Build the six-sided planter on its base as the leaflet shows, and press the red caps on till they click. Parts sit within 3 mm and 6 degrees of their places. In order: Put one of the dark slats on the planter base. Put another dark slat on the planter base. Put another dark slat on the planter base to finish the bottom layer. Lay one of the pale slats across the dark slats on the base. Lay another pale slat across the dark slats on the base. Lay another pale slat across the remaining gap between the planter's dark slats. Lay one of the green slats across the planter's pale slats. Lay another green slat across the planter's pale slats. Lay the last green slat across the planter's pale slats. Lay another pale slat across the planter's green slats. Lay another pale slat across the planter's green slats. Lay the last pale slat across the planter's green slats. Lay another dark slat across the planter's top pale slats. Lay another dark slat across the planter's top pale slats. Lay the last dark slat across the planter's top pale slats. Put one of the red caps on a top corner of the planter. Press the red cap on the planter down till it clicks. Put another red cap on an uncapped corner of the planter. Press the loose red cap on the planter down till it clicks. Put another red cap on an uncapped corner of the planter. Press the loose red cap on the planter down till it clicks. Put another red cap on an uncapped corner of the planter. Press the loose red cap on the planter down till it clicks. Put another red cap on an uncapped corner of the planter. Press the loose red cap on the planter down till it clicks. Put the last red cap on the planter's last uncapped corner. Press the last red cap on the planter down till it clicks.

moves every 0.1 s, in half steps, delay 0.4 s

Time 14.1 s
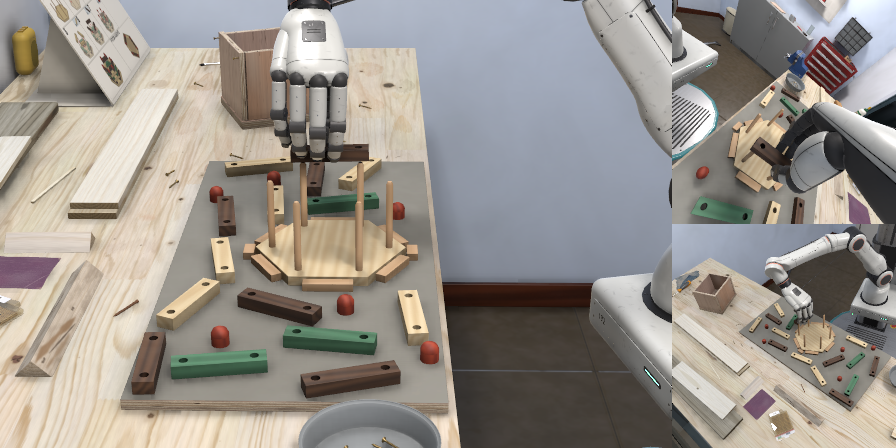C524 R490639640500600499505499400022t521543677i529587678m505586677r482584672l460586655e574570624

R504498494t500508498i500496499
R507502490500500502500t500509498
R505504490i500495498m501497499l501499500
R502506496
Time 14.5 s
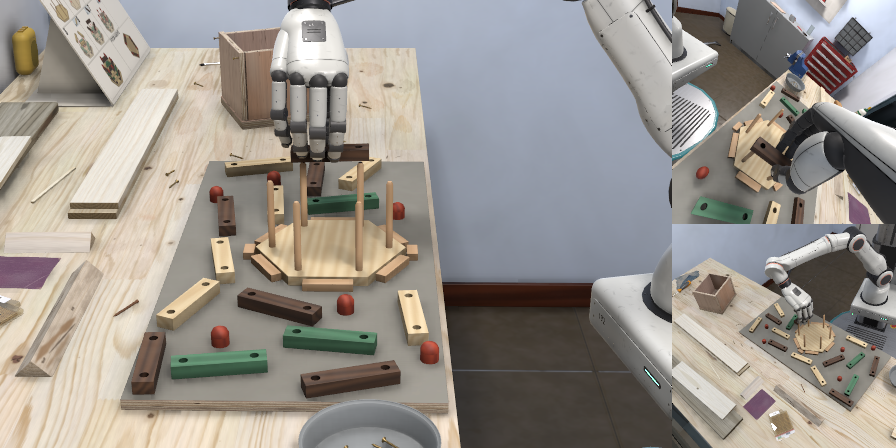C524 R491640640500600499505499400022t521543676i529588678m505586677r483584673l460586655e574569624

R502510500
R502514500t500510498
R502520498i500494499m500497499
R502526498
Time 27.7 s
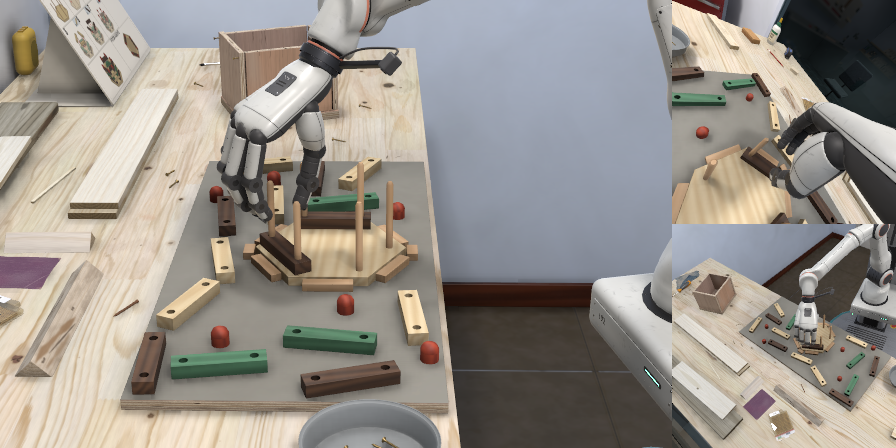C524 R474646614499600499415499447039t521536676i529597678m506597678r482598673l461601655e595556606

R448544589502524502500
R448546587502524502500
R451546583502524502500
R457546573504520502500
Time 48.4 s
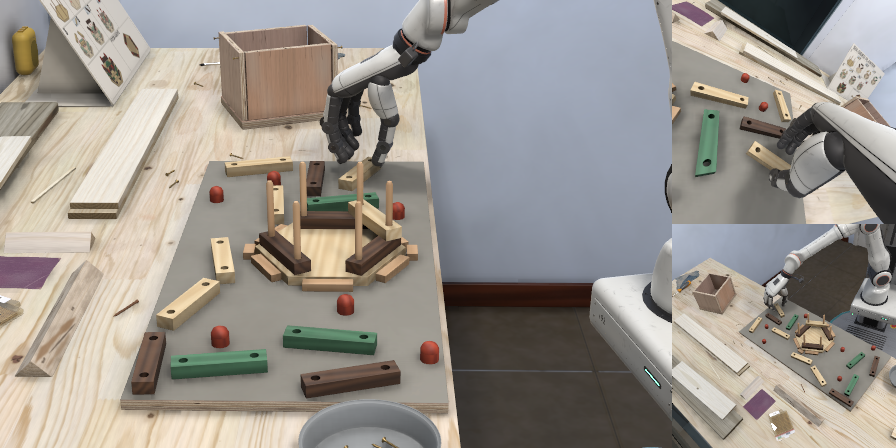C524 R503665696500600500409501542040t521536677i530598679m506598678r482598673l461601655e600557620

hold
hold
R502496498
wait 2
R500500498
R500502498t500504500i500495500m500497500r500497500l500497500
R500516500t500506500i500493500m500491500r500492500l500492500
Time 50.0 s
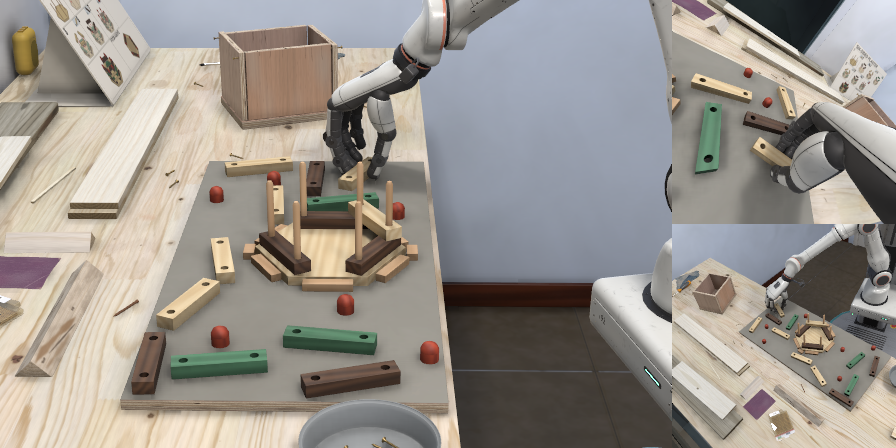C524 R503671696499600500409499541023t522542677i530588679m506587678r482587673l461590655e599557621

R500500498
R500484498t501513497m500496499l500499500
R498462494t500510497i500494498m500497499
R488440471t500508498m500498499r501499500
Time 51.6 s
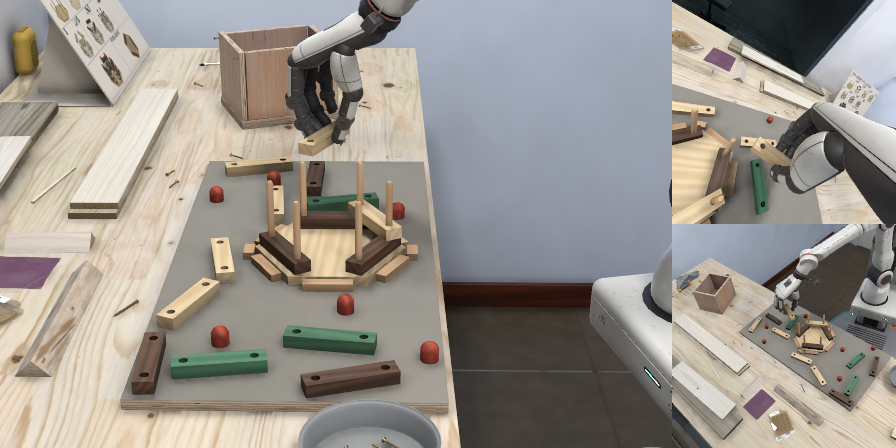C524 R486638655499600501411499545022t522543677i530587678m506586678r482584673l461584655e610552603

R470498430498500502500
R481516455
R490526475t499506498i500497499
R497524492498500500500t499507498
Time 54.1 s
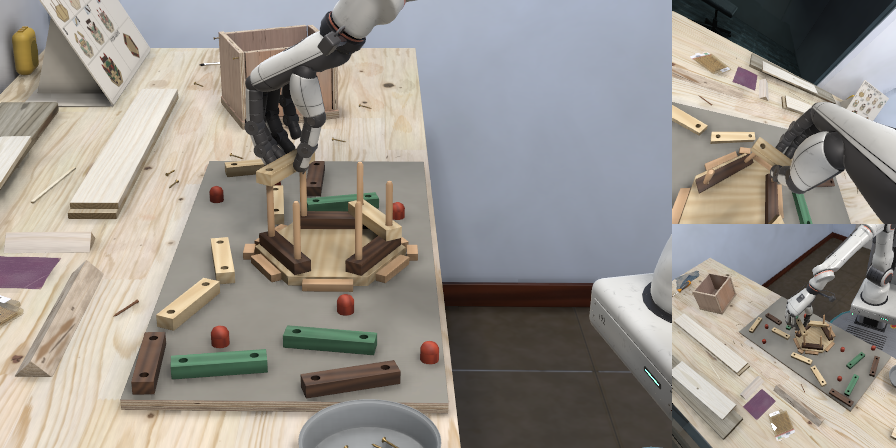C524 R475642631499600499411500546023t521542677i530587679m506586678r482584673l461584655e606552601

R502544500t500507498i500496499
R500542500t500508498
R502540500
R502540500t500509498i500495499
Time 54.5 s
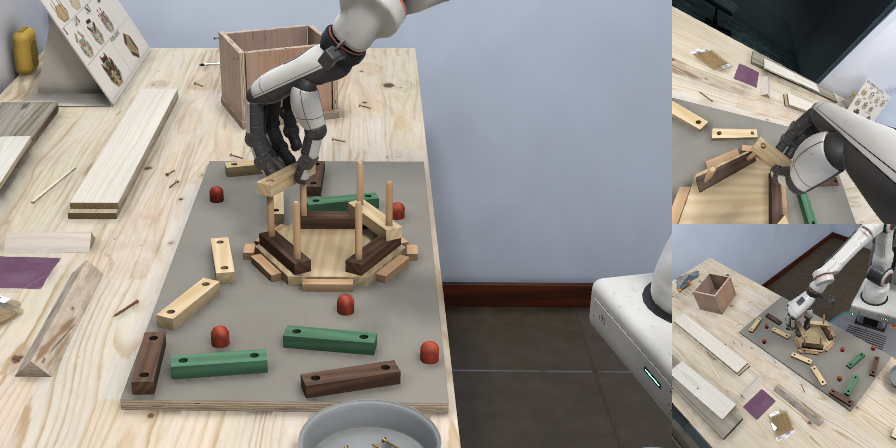C524 R475648632499600499411500546022t521542677i530587678m506586678r482583673l461584655e604553601

R502536500m500498499
R502528500
R502516500t499508498r501498499
R502508500
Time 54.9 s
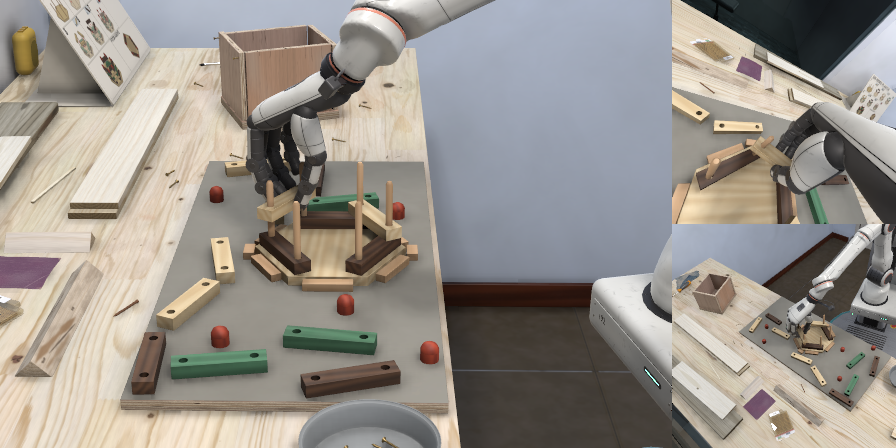C524 R475658632499600499411500546022t522543676i530587678m506586678r482584673l461584655e601554602

R500504500
hold
Rt499507499i499496499m500499500r499500500
hold
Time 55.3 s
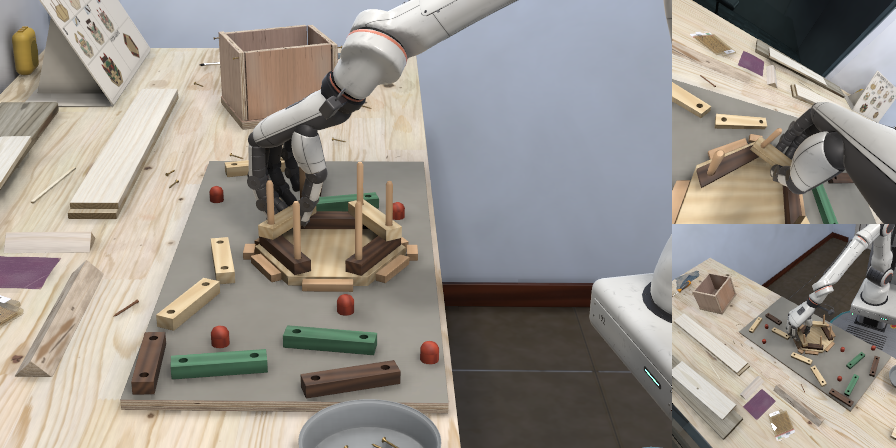C524 R475662632499600500411499546022t522543677i530587679m506586678r483583673l461584655e599554602

hold
R502500500t500504499i500498499r501500500
Rt501500500i501500500m500500499
Rt500499500i500501500m500501500r500501500l500501500
R502498500t500498500i500502500m500502500r500502500l500502500
R502494500t500498500i500502500m500503500r500503500l500503500
R502486500t500497500i500503500m500503500r500503500l500503500
R500472500t500493500i500509500m500509500r500512500l500511500
R500456500t500496499l500512500
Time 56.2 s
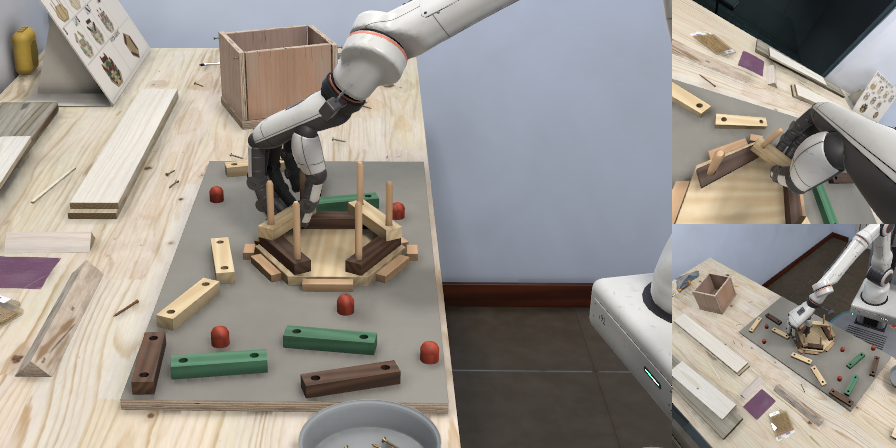C524 R475663632499600500411500546025t521541677i530588679m505587678r482585673l461585655e599554602

R502434500l500511500
R500416496i500501500
R489424479
R475450458500498498500
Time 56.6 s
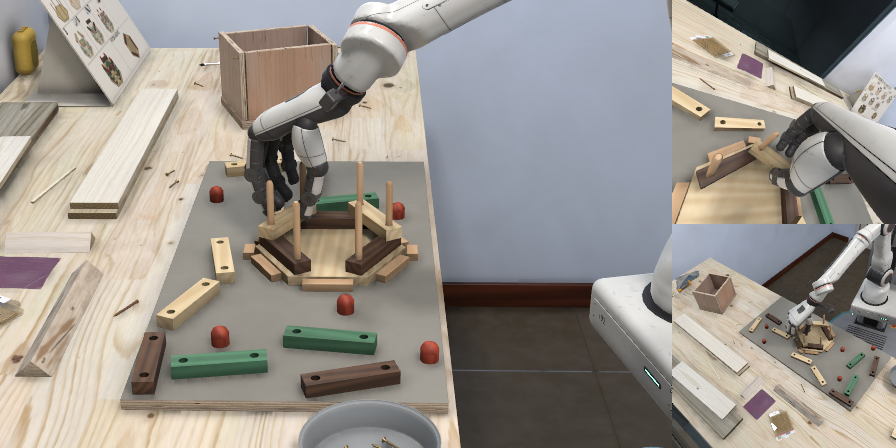C524 R475655632499600500411499546040t521535677i530597678m505596678r482597673l461597655e601553602

R460488437500496498500
R451514425502494500500
R447530418500494500500
R447532416500494500500
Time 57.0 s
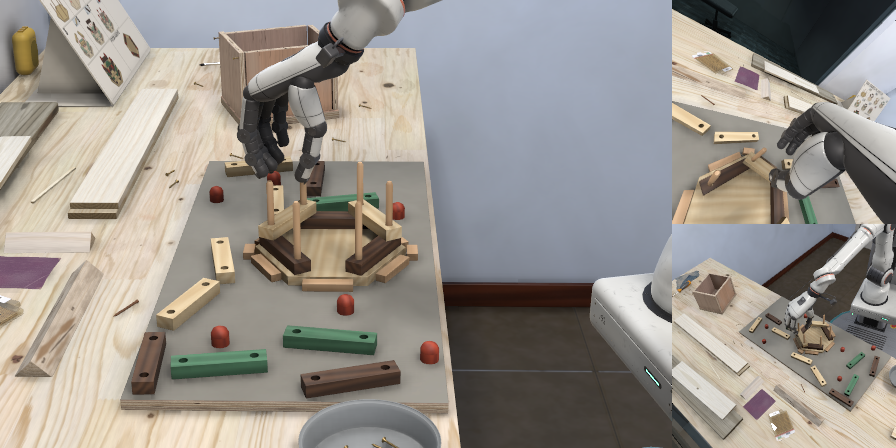C524 R472642627499600500411499546040t521536676i530598678m505597678r482598673l460600655e604553600

R447534418
R449534419500496502500
R451536423498494502500
R451538423498494502500
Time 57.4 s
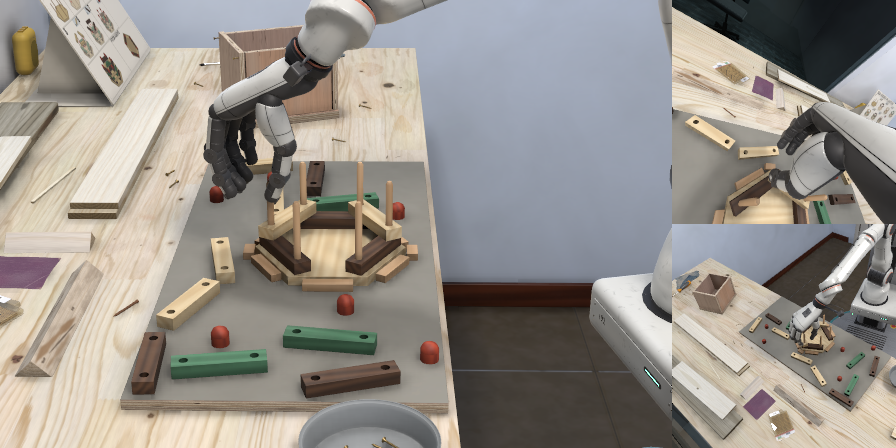C524 R459648607500600501409500542040t521536676i530598678m505597678r482598673l460600655e593556598

R458538433500496502500
R467534446500496502500
R476530462
R485526477
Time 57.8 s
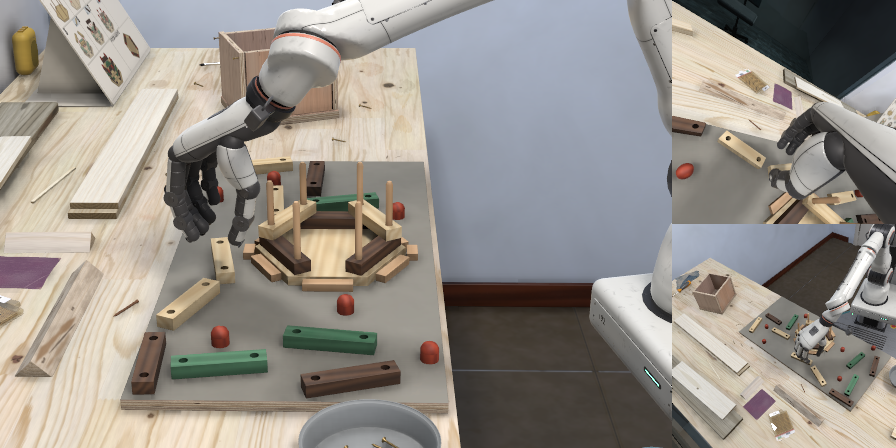C524 R449656592501600501408500539040t521536676i530598678m505597678r482598673l460600655e580561593

R495518492
R500510500
R502506502
hold
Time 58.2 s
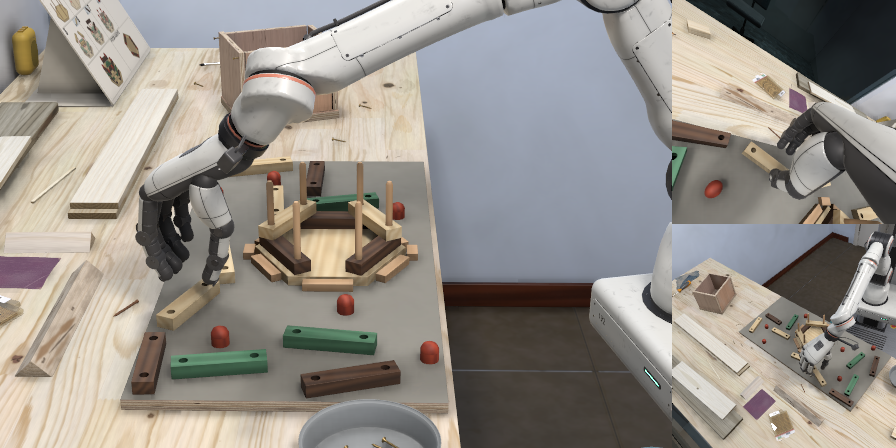C524 R444663583501600501407500537040t521536676i530598678m505597678r482598673l460600655e573566590

hold
hold
hold
hold
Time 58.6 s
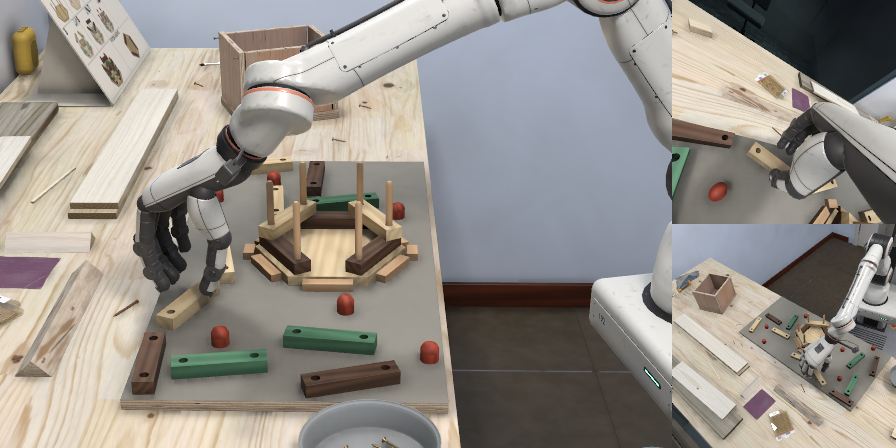C524 R443665582500600501407500537040t521536676i530598678m505597678r482598673l460600655e573566590

hold
R502500502
hold
R502498502
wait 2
R502516500t500502500i500495499m500498500r500497500l500497500
R504530500498500502500t500507500i500493499m500492500r500491500l500491500
R504530500t500511501i500494500m500490501r500495500l501495500
R502516500i500496500m500495500r500495500l501495500
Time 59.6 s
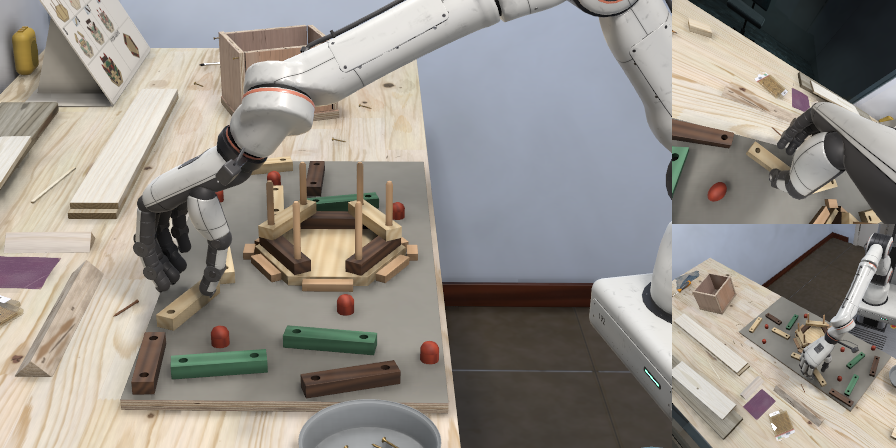C524 R443665583500600501407500537040t521536676i530598678m505597678r482598673l460600655e573566590

R500508500t500503500i500496500m500497500r500496500l500496500
Rt500502499i500499500m500498499r500493500l500493500
Rt501509497i500496499m500496499
Rt502515496i500494498m500495498
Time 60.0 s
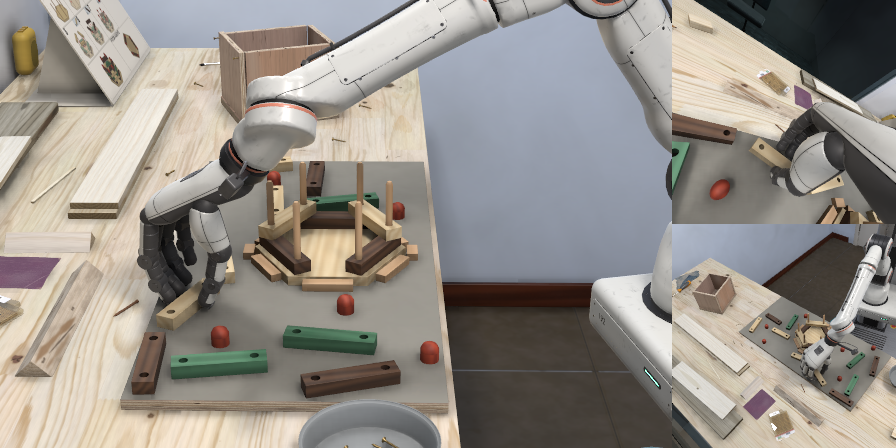C524 R444670583499600500407499537025t521544677i530591678m505588678r482591673l461594655e571567590

Rt502515496r500498499
R502500502t502515496i500493498m501495499r500498499l500499500
R502484502
R504464502500502500500
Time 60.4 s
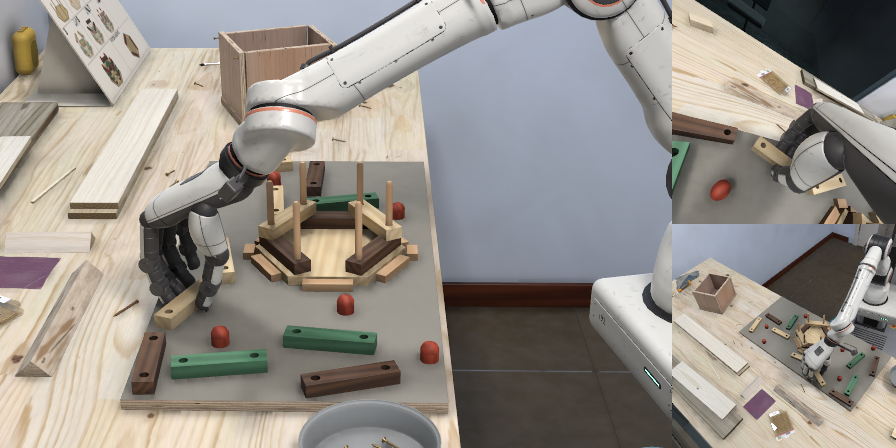C524 R443671582499600500407499537022t521544676i530589678m505587678r482585673l461587655e571567590

R518444507500514502500t500513496m500496498
R531438514502526500500i499494498
R541436517502532500500t500512497
R545442519500534498500
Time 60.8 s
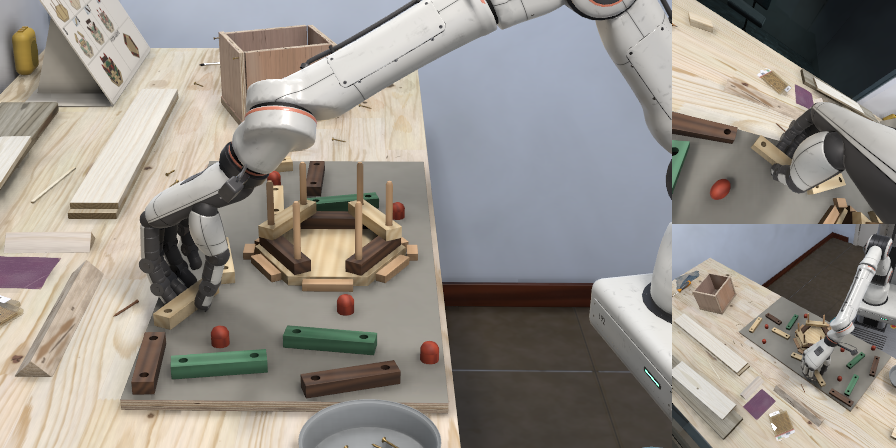C524 R444669583500600500407500537021t522545676i530589678m506586678r482584673l461586655e572566590

R549446519500536498500
R549450521500534498500
R549452519502534498500
R549454519502534496500
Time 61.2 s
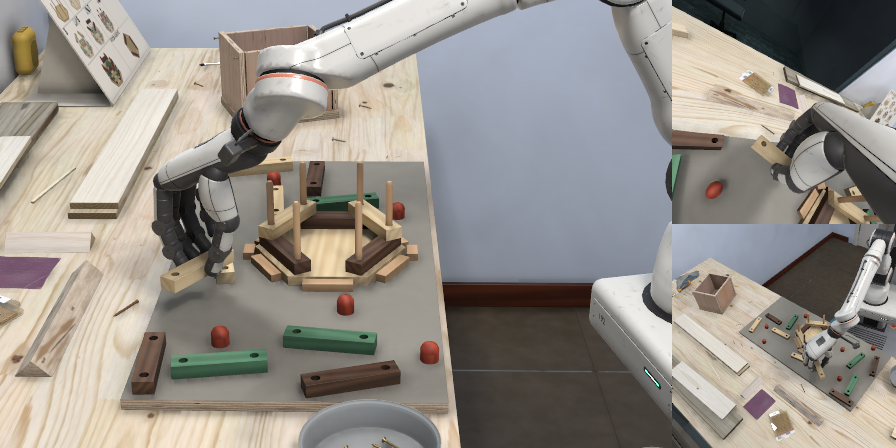C524 R450656586498600500416498555021t522545676i530589678m506587678r482584672l461586655e581561590

R549456519500534496500
R549456521500536496500
R551458521500534498500
R553462521500534498500
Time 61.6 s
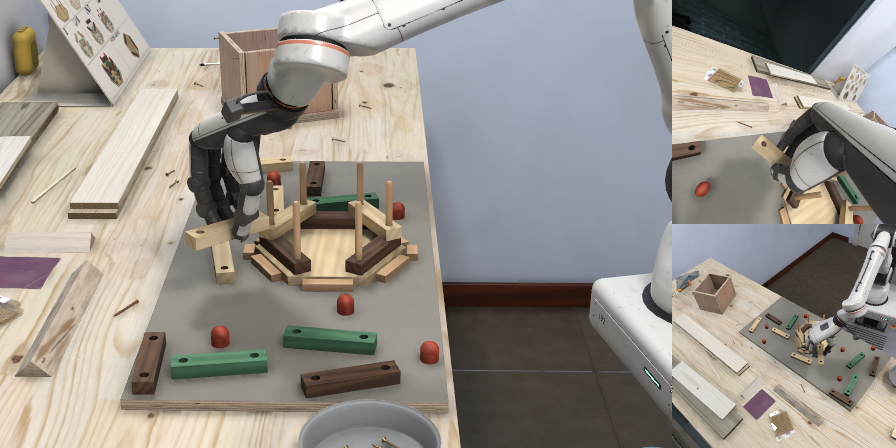C524 R461645590498600500434498575021t522545676i530589678m506586678r482584672l461586655e588558590

R557464524500536496500
R557468524502534496500
R559476524502534496500
R559488524500534496500t499512497
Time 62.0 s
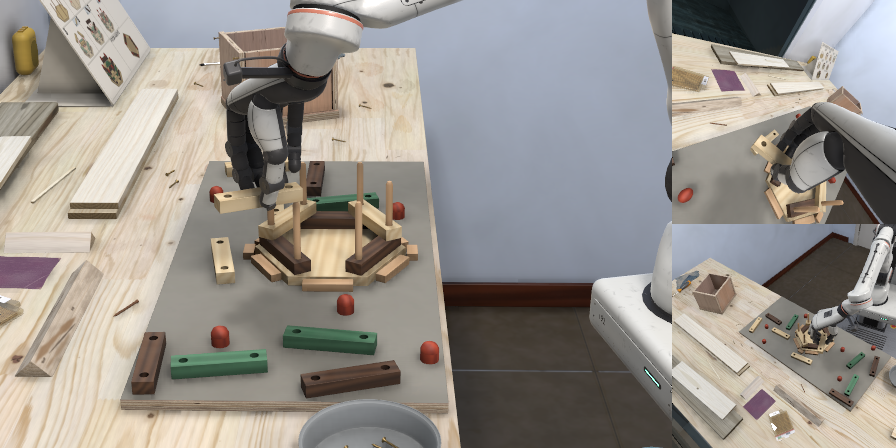C524 R471636595498600500456499590021t522545676i530589678m506586678r482584672l461586655e593556590

R553508521500530496500
R541528517500524498500
R525538512500514498500
R512534505t499511497i500494499
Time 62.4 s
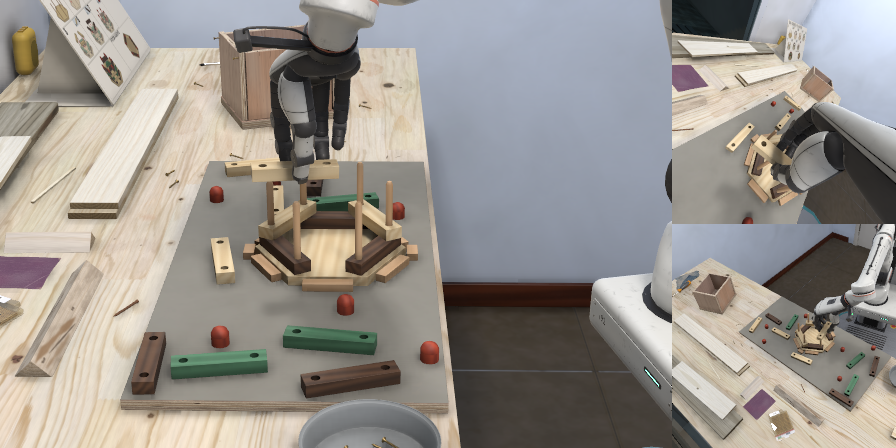C524 R484630600498600501481499598021t522545676i530589678m506586678r482584672l461586655e597555591

R504524502
R502516500m500497499
R502508500500502498500t499510497i500495498
R502504500r500499500
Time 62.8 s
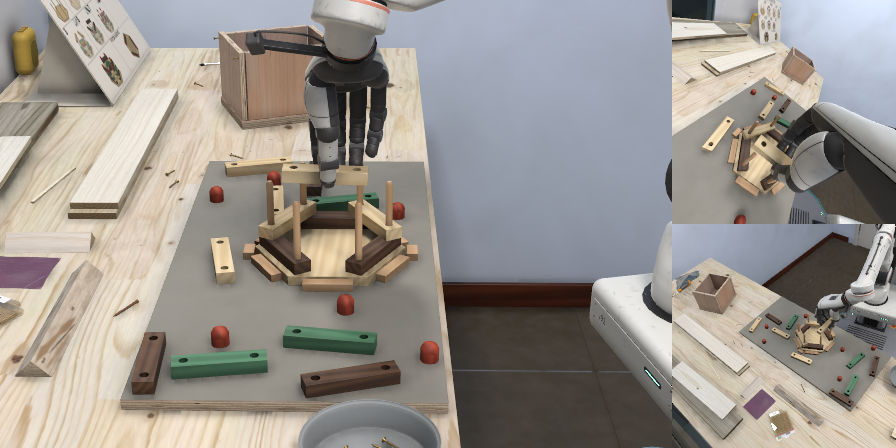C524 R491635603498600501496499600021t522545676i530589678m506587678r482584672l461586655e598554592

R502502502t499509498
Rt499510497i500495499
Rt499512497i500494499m500496499
hold
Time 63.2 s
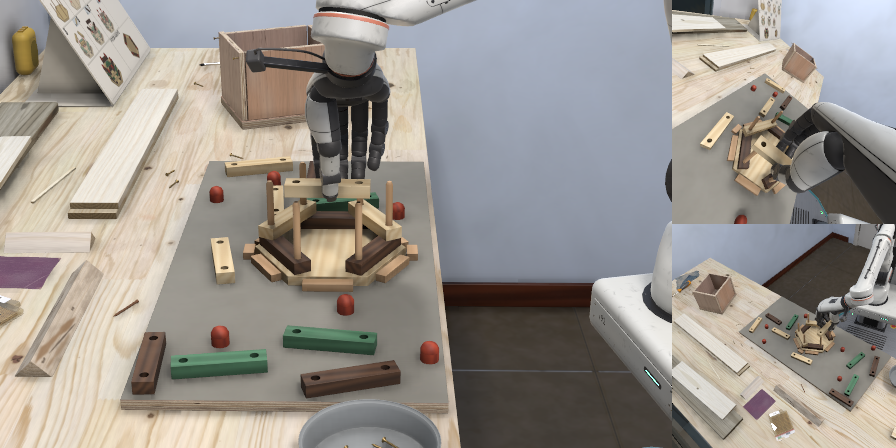C524 R491639603500600501497499600021t522545676i530589678m506587678r482584672l461586655e597555592

Rr501498499
Rt499511497
Rt499509497i499495498
Rt499509498m500497499r500499500
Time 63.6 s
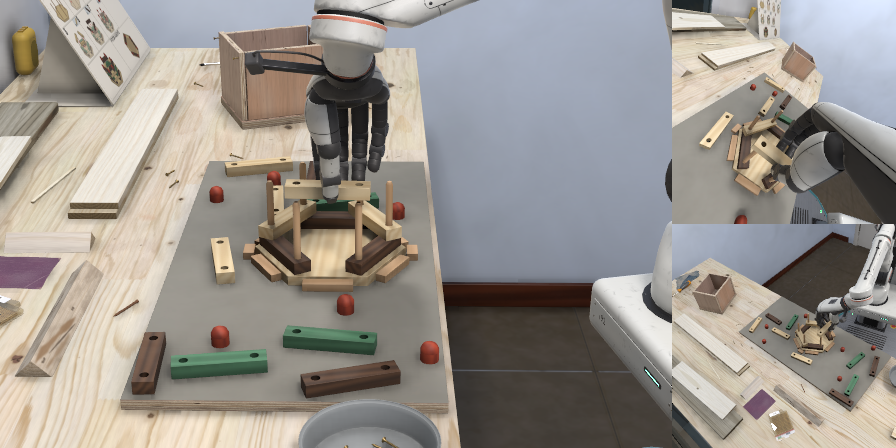C524 R491639603500600501497499600021t522545676i530589678m505587678r482585673l461586655e597555592

R502500500500498500500t499508498i500496499
R500502500500494502500t499510497
R500504498500492502500t499511497i500495499
R500508498
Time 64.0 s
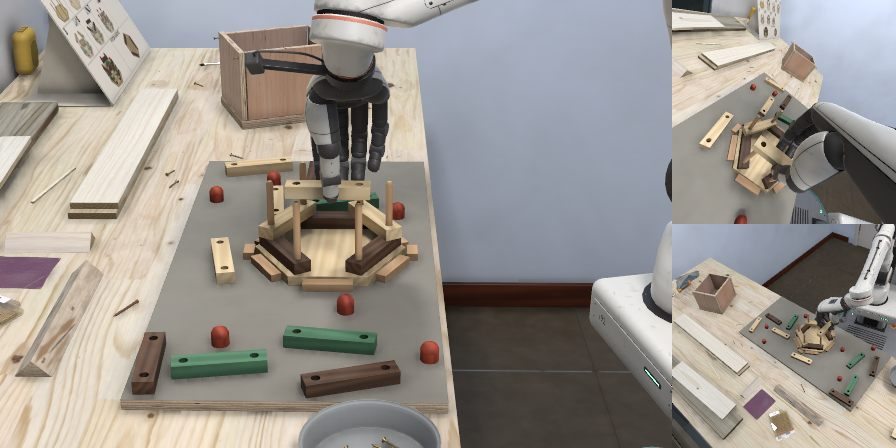C524 R491639603500600501497499600021t521545676i530589678m505586678r483584672l461586655e597555592

R500510500t499509498r500498499
R502512500
R502514500
R502520500
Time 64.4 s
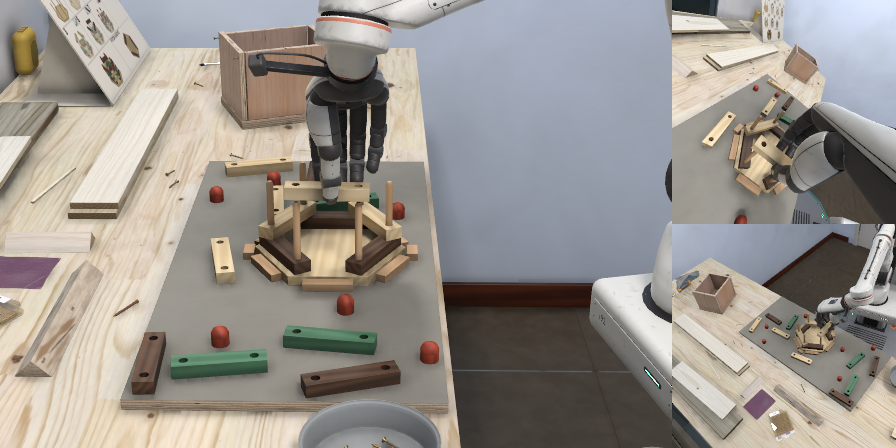C524 R491640603499600501492499600021t521545676i530589678m505587678r483585673l461586655e598554592

R502528502t499509498i500496499r500499500
R502536502t499508498
R502542502500500502500
R502544502i500497499
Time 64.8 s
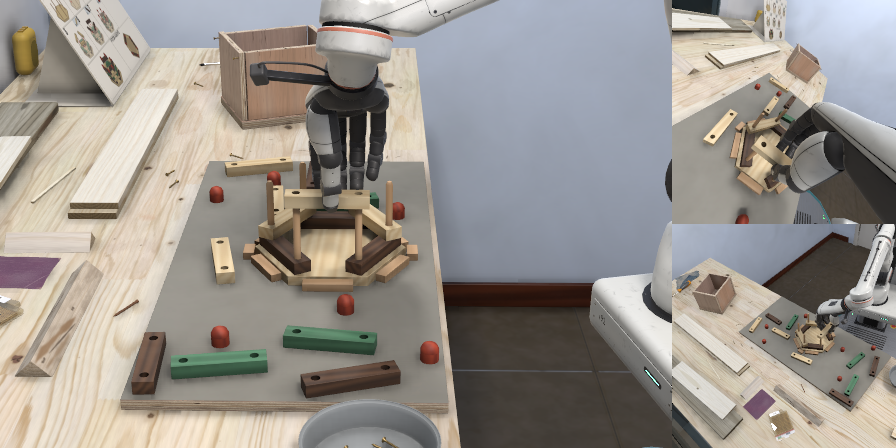C524 R491643603499600501492499600021t521545677i530589678m505587678r482584673l461586655e597555592

R502540500t499507498
R502538500
R500536502
R502528502
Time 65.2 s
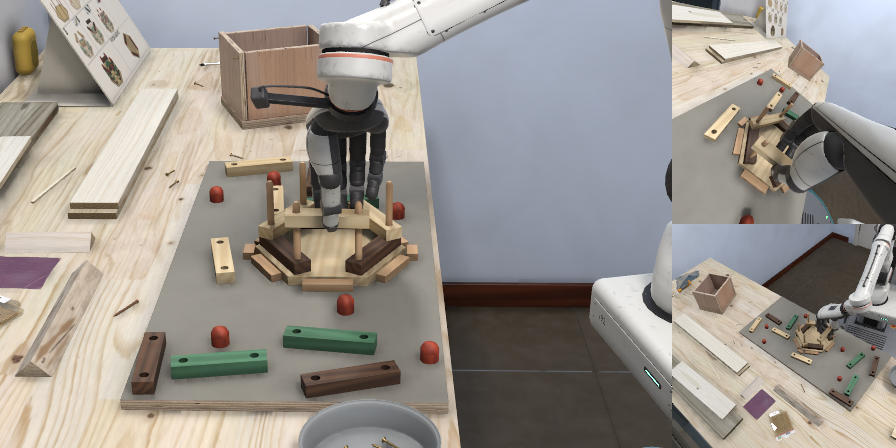C524 R491652603498600501492499600022t521545677i530589678m505586678r482584673l461586655e595555591

R502516500t499509498i500496499
R502508500
R500504502
hold
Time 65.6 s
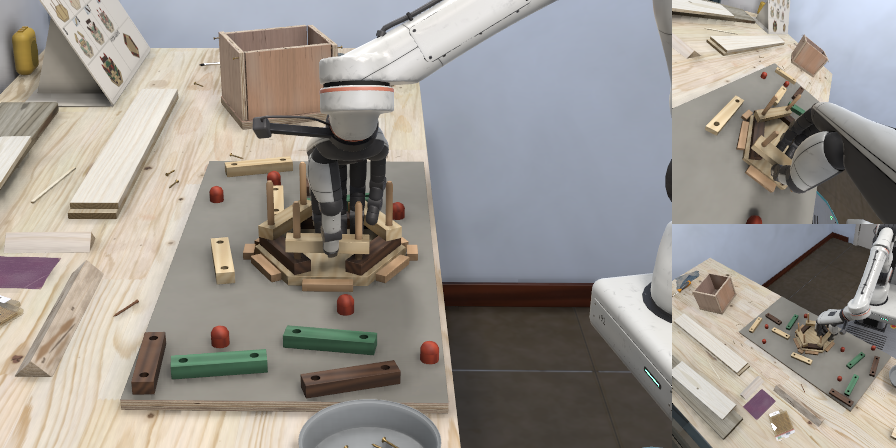C524 R491661603499600501493499600022t521544677i530589678m505586678r482584673l461586655e592556590

hold
Rt499506498i500497499m501498499
R502500500t500502500i500499500m500499500
Rt500499500i500501500m500501500r500501500l500501500
